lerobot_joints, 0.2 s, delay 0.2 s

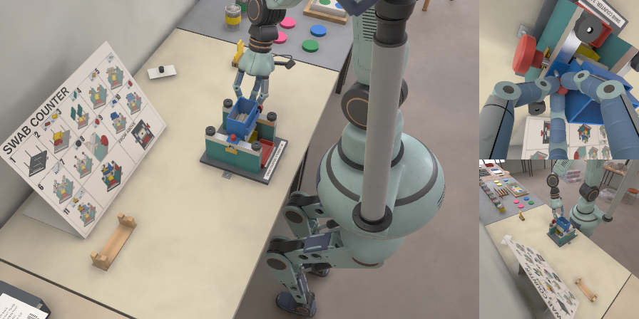R joints 16 -3 137 29 45 -127, 271 -4 141, 0 30 -95, 1 95 30, 7, tips 0 -8 144, 11 4 146, -13 5 146. Torso joints 208. Base. Camera -44 876 1013, 23 -60 -77, -92 -39 2
{"j1.pos": 15.7, "j2.pos": -2.7, "j3.pos": 136.8, "j4.pos": 28.7, "j5.pos": 44.7, "j6.pos": -127.4, "grip.pos": 5, "thumb_x.pos": 0.0, "thumb_y.pos": -8.0, "thumb_z.pos": 144.0, "index_x.pos": 11.2, "index_y.pos": 4.2, "index_z.pos": 145.7, "middle_x.pos": -13.1, "middle_y.pos": 5.1, "middle_z.pos": 145.7, "t1.pos": 207.6, "forward.pos": 0.0, "left.pos": 0.0, "turn_left.pos": 0.0}

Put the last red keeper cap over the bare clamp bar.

{"j1.pos": 16.3, "j2.pos": -2.2, "j3.pos": 137.4, "j4.pos": 30.2, "j5.pos": 44.1, "j6.pos": -129.5, "grip.pos": 0, "thumb_x.pos": 0.0, "thumb_y.pos": -1.3, "thumb_z.pos": 140.4, "index_x.pos": -5.8, "index_y.pos": 0.2, "index_z.pos": 135.6, "middle_x.pos": 4.4, "middle_y.pos": -0.5, "middle_z.pos": 136.2, "t1.pos": 207.6, "forward.pos": 0.0, "left.pos": 0.0, "turn_left.pos": 0.0}
